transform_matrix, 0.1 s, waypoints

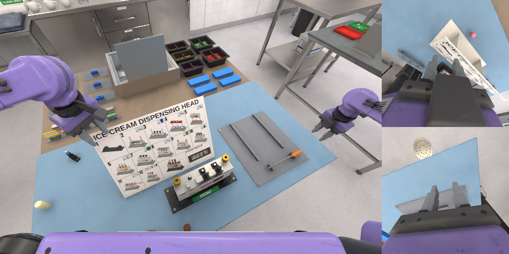R 508 -576 91, 0 0 -100, -96 -30 0, 36. L 376 280 288, 0 -1 -100, 87 -49 0, 38. Base. Head 0 55. Camera 122 0 694, 58 0 -82, 0 -100 0
right matrix: 0.295 -0.955 -0.002 0.508 -0.955 -0.295 0.001 -0.576 -0.001 0.002 -1.000 0.091; gripper: 0.036
left matrix: 0.494 0.869 -0.004 0.376 0.869 -0.494 -0.014 0.280 -0.014 0.003 -1.000 0.288; gripper: 0.038
base: 0.000 0.000 0.000
head: 0.001 0.958

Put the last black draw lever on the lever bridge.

right matrix: 0.295 -0.956 -0.004 0.507 -0.956 -0.295 -0.003 -0.577 0.001 0.005 -1.000 0.091
left matrix: 0.322 0.947 0.000 0.406 0.947 -0.322 0.001 0.400 0.000 -0.001 -1.000 0.298
head: 0.001 0.955
